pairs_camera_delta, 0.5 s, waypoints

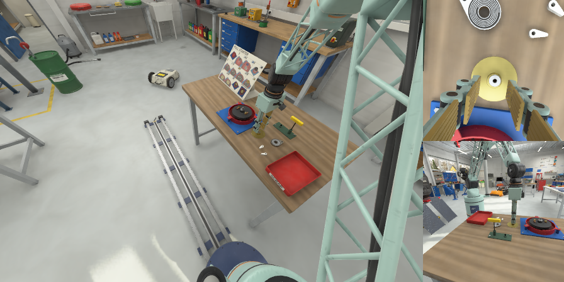R 306 -87 890, 0 62 78, -85 41 -32, 46. Base. Camera 697, 0 -62 -78

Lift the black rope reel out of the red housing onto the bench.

position x=-71 y=-142 z=+28 rotation rx=-0.3 ry=+0.0 rz=+0.0 | base forward=+0 left=+0 turn_left=+0.0
